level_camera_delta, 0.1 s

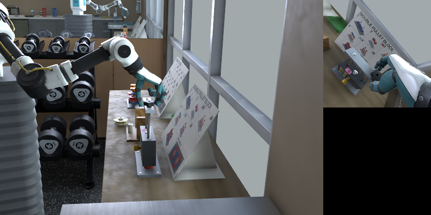R -37 389 1311, 0 100 -1, 93 1 38, 46, tips 15 16 124, 23 77 125, 6 77 125, -10 40 66, -21 39 59. Base. Camera 661, 1 30 95, 100 -2 0

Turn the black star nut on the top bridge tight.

R501499500501459500490t500506500i500494500m500494500l500500500 B500500500
